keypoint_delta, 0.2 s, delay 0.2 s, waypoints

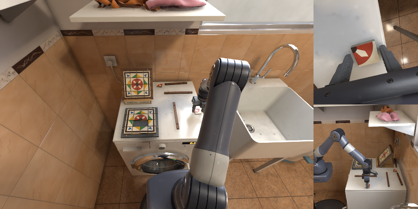R 286 693 561, 0 100 0, 100 0 5, 55. Base. Camera 711, 0 75 66, 100 0 0

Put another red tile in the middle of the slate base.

R500500499516500502483500502 B500500500
